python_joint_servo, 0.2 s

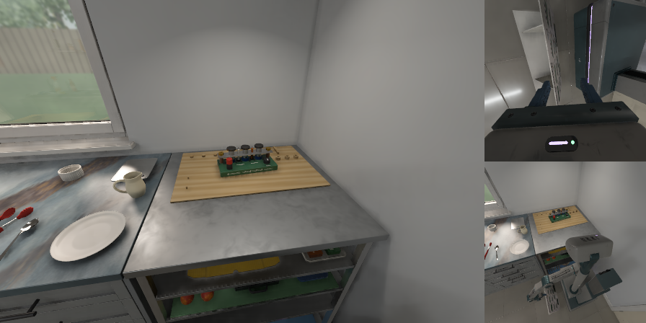R joints -90 96 5 50 -5 64 -86, 33 491 385, -1 -50 -87, 0 -87 50, 60. Torso joints 372. Base. Camera 14 138 1410, 87 -13 -48, -14 -99 0
arm.servo_j([-1.570, 1.672, 0.095, 0.874, -0.091, 1.119, -1.497])
arm.gripper.move(0.060)
torso.move(0.372)
base.move(0.000, 0.000, 0.000)

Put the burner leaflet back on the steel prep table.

arm.servo_j([-1.570, 1.660, 0.094, 0.889, -0.090, 1.116, -1.497])
torso.move(0.345)
